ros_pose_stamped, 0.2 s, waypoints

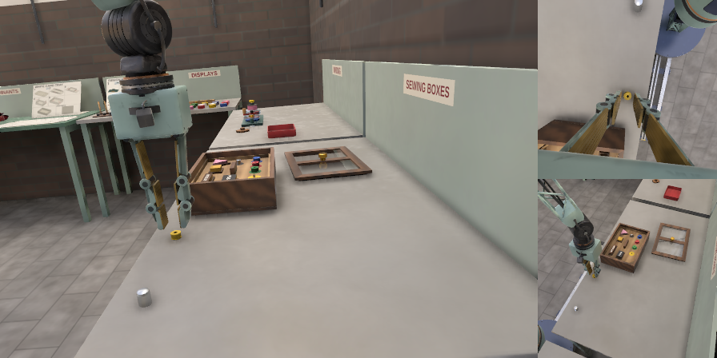R 459 -305 51, 1 0 -100, 1 100 0, 31. Base. Camera -211 -519 328, 95 3 -31, 0 -100 -9
pose: {position: {x: 0.4585, y: -0.3048, z: 0.0512}, orientation: {x: 0.006, y: 1.000, z: -0.002, w: 0.003}}
gripper: {position: 0.0310}
base: {forward: 0.0000, left: 0.0000, turn_left: 0.000}

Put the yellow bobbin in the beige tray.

pose: {position: {x: 0.4585, y: -0.3048, z: 0.0472}, orientation: {x: 0.006, y: 1.000, z: 0.000, w: -0.001}}
